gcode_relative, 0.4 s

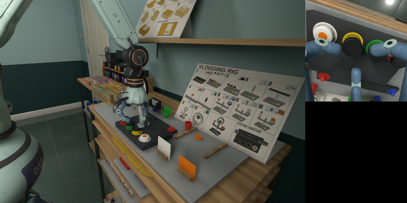R 402 44 891, -1 -1 -100, -10 99 -1, 49, tips 0 -33 133, 28 16 132, -28 16 133. Base. Camera 281 -512 1195, 30 89 -35, 95 -32 1

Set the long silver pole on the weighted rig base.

G91 G1 X4.3 Y77.4 Z40.5 A0.3 B0.0 C5.8 S38.9
M100 (thumb) 0.0 5.4 -0.2
M100 (index) -3.9 -3.0 -0.1
M100 (middle) 3.9 -1.9 -0.1
